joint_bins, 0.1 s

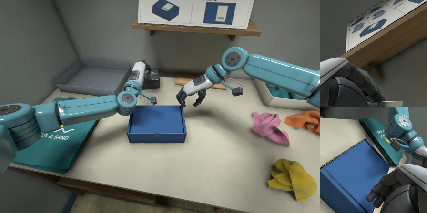R joints 90 38 -85 84 108 -60 -53, 546 -121 929, 10 0 -99, 0 100 0, 30, tips 15 24 124, 21 69 125, 4 70 125. L joints 77 25 -93 84 143 54 -55, 701 51 985, 82 -30 -49, -53 -6 -84, 0, tips 15 -39 123, 21 -50 125, 4 -58 125. Torso joints 273. Base. Head 0 47. Camera 161 0 1328, 68 0 -73, 0 -100 0

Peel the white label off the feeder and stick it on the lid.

128 128 128 128 128 128 128 81 128 128 128 128 128 128 128 128 128 125 130 129 138 127 136 130 0 128 127 128 128 128 128 128 128 128 128 128 128 128 128 128
